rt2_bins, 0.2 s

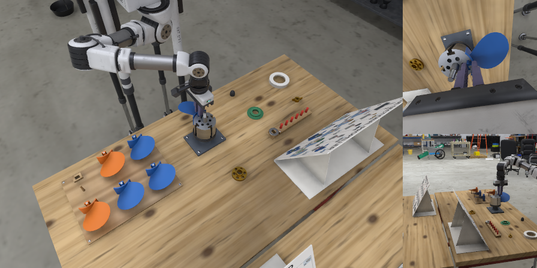R 617 -47 149, -1 -1 -100, -100 -1 1, 11. Base. Camera 1177 -411 952, -48 32 -82, 57 82 -1

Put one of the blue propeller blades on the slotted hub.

0 128 128 122 128 128 128 255 128 128 128
